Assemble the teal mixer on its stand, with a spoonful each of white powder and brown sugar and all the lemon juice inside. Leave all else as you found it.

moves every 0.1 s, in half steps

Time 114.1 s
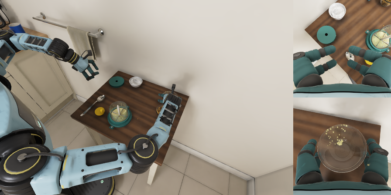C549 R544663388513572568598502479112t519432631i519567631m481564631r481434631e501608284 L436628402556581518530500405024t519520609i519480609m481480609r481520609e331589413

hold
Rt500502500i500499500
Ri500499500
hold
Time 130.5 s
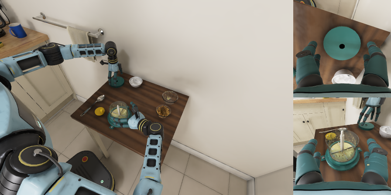C549 R478649350429529564567500574112t519434631i519566631m481566631r481434631e498610244 L454659432500600500521500598112t519566631i519434631m481434631r481566631e382601407

hold
hold
R497502502 L497504500
R495506503 L497510500
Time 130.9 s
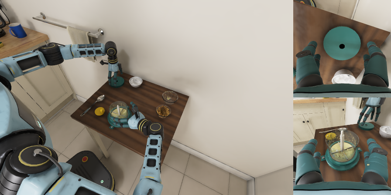C549 R478649350429529564567500574112t519434631i519566631m481566631r481434631e498610244 L454660432500600500521500598112t519566631i519434631m481434631r481566631e382601407

R492512506 L499518498499500498500
R490518507 L497524500
R487524509 L497528500
R485528510 L497528500
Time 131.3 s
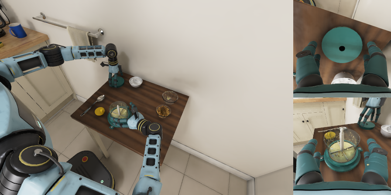C549 R477652352429529564567500574112t519434631i519566631m481566631r481434631e498612245 L454664432500600500520500598112t519566631i519434631m481434631r481566631e382603406

R484532512 L497522500500502500500
R484532512500498500500 L497514500t500494500i500506500m500506500r500494500
R485528510 Lt500488500i500512500m500512500r500488500
R487524509 Li500512500m500512500
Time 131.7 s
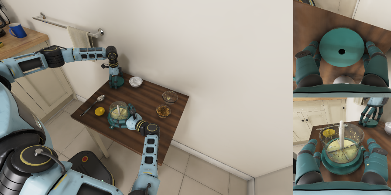C549 R474658354429529564567500575112t519434631i519566631m481566631r481434631e498616248 L454667432500600500521500598106t519561632i519439631m481439631r481561632e382604406

R490518507 Lt500489500i500511500m500511500r500490500
R492512503 Lt500501500i500502500m500501500r500499500
Lt500485502i500526503m500525503r500475503
Lt500468500i500552496m500550496r500450496
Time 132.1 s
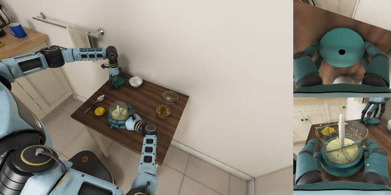C549 R473661355429529564567500575112t519434631i519566631m481566631r481434631e497617249 L454667432500600500521500598097t519556631i519443631m481444631r481557631e382604406

Lt500454495i500567485m500566485r500433485
Rt500512500i500488500m500488500r500512500 Lr500433485
Li500567485
Rt500512500i500489500m500489500 Lr500435485
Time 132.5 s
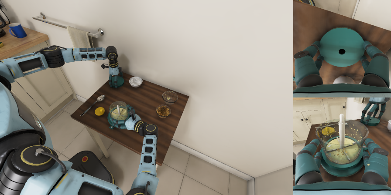C549 R473661355429529564567500575099t519443631i519558632m481560631r481440631e497617249 L454667432500600500521500598094t520554631i519444631m481446632r481554632e382604406

Rt500511500i500490499m500502500r500497500
Rt500507501i500491502m500488503r500512503
Rt500523501i500464500m500460501r500539501
Rt500538496i500441490m500436490r500563490
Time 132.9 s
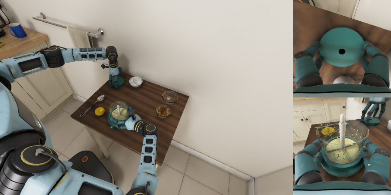C549 R473661355429529564567500575091t519447631i519555631m481559631r481441632e497617249 L454667432500600500521500598094t520554631i519444631m481446632r481554632e382604406

Rt500544493i500433483m500430484r500569484
hold
Rt500542494
hold
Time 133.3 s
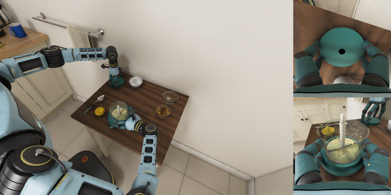C549 R473661354429530563566500575089t519449631i519554632m481558631r481443632e497617249 L454667432500600500521500598094t520554631i519444631m481446632r481554632e382604406

hold
hold
hold
hold
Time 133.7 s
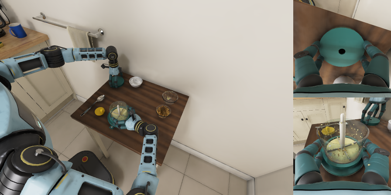C549 R473661354429530563566500575089t519449631i519554632m481558631r481443632e497617249 L454667432500600500521500598094t521554631i519444631m481446632r481554632e382604406

hold
Li501567485m501565485r501436485
Li501567485m501565485r501436485
Li501567485m501565485r501436485
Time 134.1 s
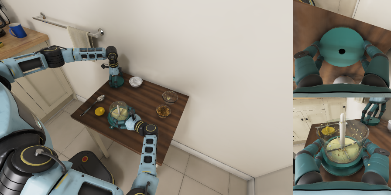C549 R473661354429530563566500575089t519449631i519554632m481558631r481443632e497617249 L454667432500600500521500598094t521554631i519444631m481446632r481554632e382604406

Li502567485m502564485r502436485
Li502567485m502564485r502436485
Li502567485m502564485r502436485
Li502567485m502564485r502436485
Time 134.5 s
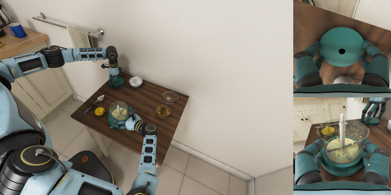C549 R473661354429530563566500575089t519449631i519554632m481558631r481443632e497617249 L454667432500600500521500598094t521554631i519444631m481446632r481554632e382604406

Li502567485m502564485r502436485
Li502567485m502564485r502436485
Li502567485m502564485r502436485
L498494497i502567485m502564485r502436485
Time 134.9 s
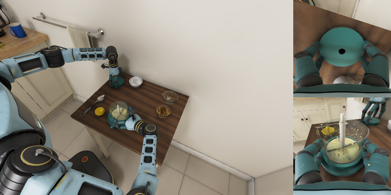C549 R473661354429530563566500575089t519449631i519554632m481558631r481443632e497617249 L454667432500600500521500598094t521554631i519444631m481446632r481554632e382604406

L498486494i502567485m502564485r502436485
L500472486i502567485m502564485r502436485
L502458472i503567485m503564485r503436485
L507444448i503567485m503564485r503436485
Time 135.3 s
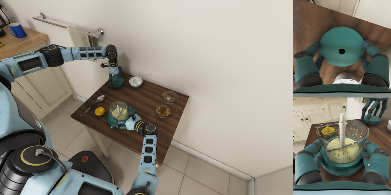C549 R473661354429530563566500575089t519449631i519554632m481558631r481443632e497617249 L455663430500600500521500598094t521554631i519444631m481446632r481554632e382603406

L512436428i503567485m503564485r503437485
L517434407i503567485m503564485r503437485
L520434393i503567485m503564485r503437485
L521436385t497456496i503567485m503564485r503437485
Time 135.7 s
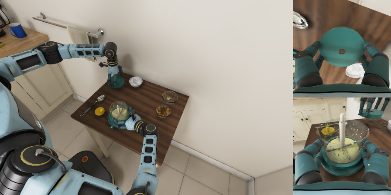C549 R473661354429530563566500575089t519449631i519554632m481558631r481443632e497617249 L458652415500600500521499598094t521554631i519444631m481446632r481554632e381599407

L522438382i503567485m503564485r503437485
L522442379t497456495i503567484m503564484r503437485
L524446378i503567484m503564484r503437485
L524450378i503567484m503564484r504437485
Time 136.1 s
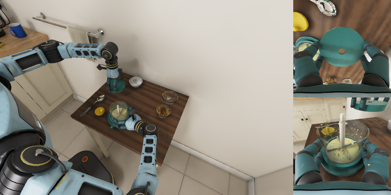C549 R473661354429530563566500575089t519449631i519554632m481558631r481443632e497617249 L462642394500600501521499598094t520554631i519444631m481446632r481554632e387596404

L523454376i503567484m504564484r504437485
L523462376i504567484m504564484r504437485
L522472379i504567484m504564484r504437485
L520488390i504567484m504564484r504437485
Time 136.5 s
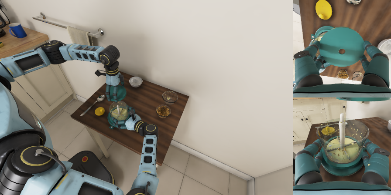C549 R473661354429530563566500575089t519449631i519554632m481558631r481443632e497617249 L467635372500600500521500598094t520554631i519444631m481446632r481554632e396593397

Rt500542494m500432485r500567485 L516500408499498498500i504567484m504564484r504437485
L510510434i504567484m504564484r504437485
L506514459i504567484m504564484r504437485
L502510479i504567484m504564484r504437485
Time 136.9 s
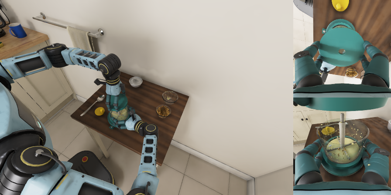C549 R473661354429530563566500575089t519449631i519554632m481558631r481443632e497617249 L470636359500600500520500598094t520554631i519444631m481446632r481554632e401593392

Li504567484m504564484r504437485
Li504567484m504564484r504437485
Lt497456495i504567484m504564484r504437485
Li504567484m504564484r505437485
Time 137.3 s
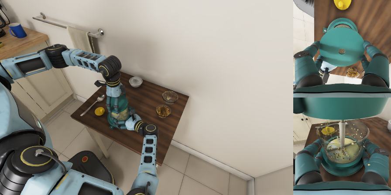C549 R473661354429530563566500575089t519449631i519554632m481558631r481443632e497617249 L470636358501600500520500598094t520554631i519444631m481446632r481554632e402593391

Li504567484m505564484r505437485
Li505567484m505564484r505437485
L496498501i505567484m505564484r505437485
Li505567484m505564484r505437485
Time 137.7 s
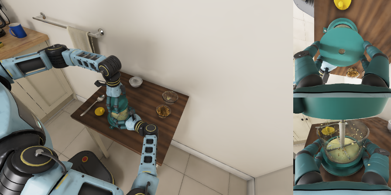C549 R473661354429529563566500575089t519449631i519554632m481558631r481443632e497617249 L470636358501600500520500598094t520554631i519444631m481446632r481554632e402593391

L497500502i505567484m505564484r505437485
Rt499543494i500433482r501566485 L497500502i505567484m505564484r505437485
Li505567484m505564484r505437485
Li505567484m505564484r505437485
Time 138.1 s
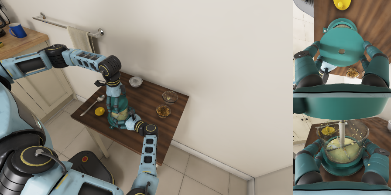C549 R473661354429530563566500575089t519449631i519554632m481558631r481443632e497617249 L470637358501600500520500598094t520554631i519444631m481446632r481554632e401593391

Li505568484m505564484r505437485
Li505568484m505564484r505437485
Li505568484m505564484r505437485
Li505568484m505564484r505437485
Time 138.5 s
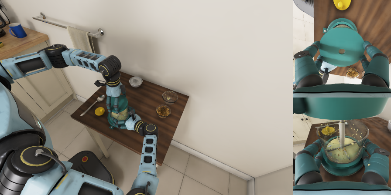C549 R473661354429530563566500575089t518449631i519554632m481558631r481443632e497617249 L470637358501600500520500598094t520554631i519444631m481446632r481554632e401593391

Li505568484m505564484r505437485
Li505568484m505564484r506437485
Li505568484m506564484r506437485
Li506568484m506564484r506437485
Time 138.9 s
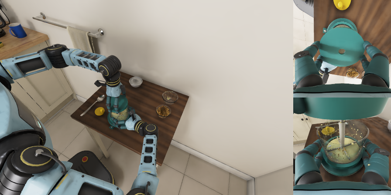C549 R473661354429530563566500575089t518449631i519554632m481558631r481443632e497617249 L470637358501600500520500598094t520554631i519444631m481446632r481554632e401593391

Li506568484m506564484r506437485
Li506568484m506564484r506437485
Li506568484m506564484r506437485
Li506568484m506564484r506437485
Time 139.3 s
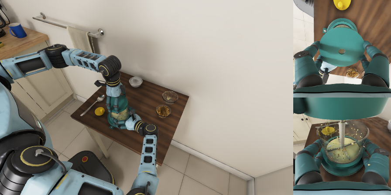C549 R473661354429530563566500575089t518449631i519554632m481558631r481443632e497617249 L470637358501600500520500598094t520554631i519444631m481446632r481554632e401593391

Li506568484m506564485r506437485
Li506568484m506564485r506437485
Lt497455495i506568484m506564485r506437485
Li506568484m506564485r506437485
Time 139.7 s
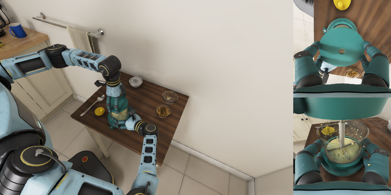C549 R473661354429530563566500575089t518449631i519554632m481558631r481443632e497617249 L470637358501600500520500598094t520554631i519444631m481446632r481554632e401593391

Li506568484m506564485r506437485
Li506568484m506564485r506437485
Li506568484m506564485r506437485
Li506568484m506564485r507437485
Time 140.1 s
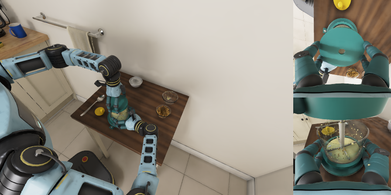C549 R473661354429530563566500575089t518449631i519554632m481558631r481443632e497617249 L470637358501600500520500598094t520554631i519444631m481446632r481554632e401593391

Li506568484m506564485r507437485
Li506568484m507564485r507437485
Li506568484m507564485r507437485
Li507568484m507564485r507437485
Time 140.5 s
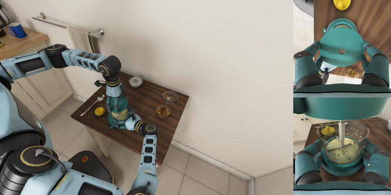C549 R473661354429530563566500575089t518449631i519554632m481558631r481443632e497617249 L470637358501600500520500598094t520554631i519444631m481446632r481554632e401593391

L497500500i507568484m507564485r507437485
L497502500i507568484m507564485r507437485
L497508500498500501500i507568484m507564485r507438485
L497516500497500500500i507568484m507564485r507438485
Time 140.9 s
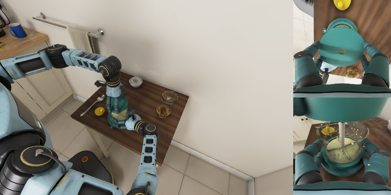C549 R473661354429530563566500575089t518449631i519554632m481558631r481443632e497617249 L470637358500600500520500598094t520554631i519444631m481446632r481554632e401594391

L497522500i507568484m507564485r507438485
L497528500497500500500i507568484m507564485r507438485
L497528500i507568484m507564485r507438485
L498526501i507568484m507564485r507438485
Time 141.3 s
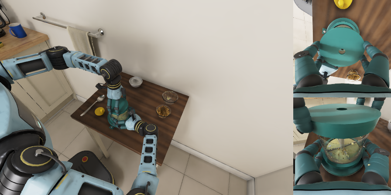C549 R473661354429530563566500575089t518449631i519554632m481558631r481443632e497617249 L470642358500600498520502598094t520554631i519444631m481446632r481554632e401596392

Ri500432482r500565486 L498522501i507568484m507563485r507438485
L497520500i507568484m507563485r507438485
L497516500i507568484m507563485r507438485
L496512501i507568484m507563485r508438485
